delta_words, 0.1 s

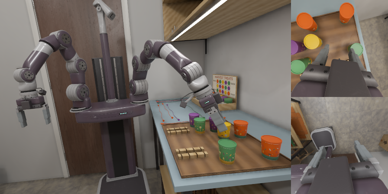R -541 218 675, 0 100 0, -99 0 -17, 94. L 268 234 534, 43 89 -18, -39 0 -92, 65. Base. Camera 347, -2 20 98, 100 8 0

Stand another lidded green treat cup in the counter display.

R right 0 tipaway 0 L left 17 down 4 near 47 cw 5 B500500500
